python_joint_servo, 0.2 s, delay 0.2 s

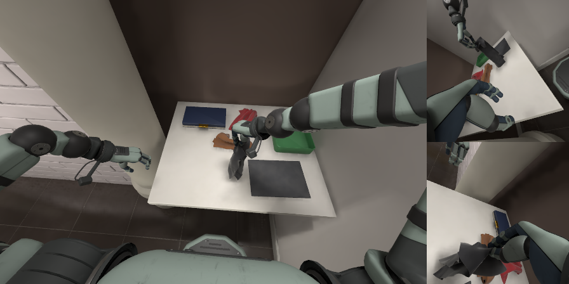R joints 148 9 21 123 -2 2 -34, 457 -53 209, 0 1 -100, 73 69 0, 0, tips 9 33 105, 20 41 105, 5 45 106, -9 36 47. L joints 153 90 30 125 58 -19 -115, 362 288 153, 1 0 -100, -41 91 -1, 40, tips 13 -13 105, 20 -65 106, 5 -65 105, -8 -34 56. Torso joints 788. Base. Head 5 54. Camera 126 8 671, 58 5 -81, 8 -100 0
right.servo_j([2.584, 0.161, 0.374, 2.142, -0.031, 0.041, -0.595])
right.gripper.move(0.000)
right.move_thumb(0.009, 0.033, 0.105)
right.move_index(0.020, 0.041, 0.105)
right.move_middle(0.005, 0.045, 0.106)
right.move_ring(-0.009, 0.036, 0.047)
left.servo_j([2.666, 1.567, 0.518, 2.187, 1.015, -0.334, -1.998])
left.gripper.move(0.040)
left.move_thumb(0.013, -0.013, 0.105)
left.move_index(0.020, -0.065, 0.106)
left.move_middle(0.005, -0.065, 0.105)
left.move_ring(-0.008, -0.034, 0.056)
torso.move(0.788)
base.move(0.000, 0.000, 0.000)
head.move(0.080, 0.949)

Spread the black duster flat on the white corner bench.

right.servo_j([2.491, 0.074, 0.426, 2.103, -0.019, 0.122, -0.547])
right.move_thumb(0.017, 0.067, 0.086)
right.move_index(0.015, 0.026, 0.097)
right.move_middle(0.003, 0.027, 0.095)
left.servo_j([2.666, 1.567, 0.519, 2.188, 1.015, -0.333, -1.998])
left.move_index(0.020, -0.066, 0.106)
left.move_ring(-0.008, -0.034, 0.055)
